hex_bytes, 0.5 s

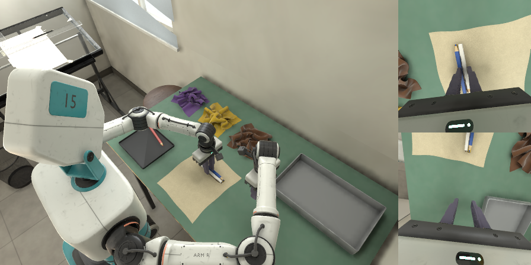R 157 893 455, 0 100 0, 73 0 68, 40. L -29 995 627, 0 100 0, -75 0 -66, 19. Base. Camera 1025, -6 76 65, 100 7 0

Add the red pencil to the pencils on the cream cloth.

800800800800800800B007FA80479F800800800D97800800800
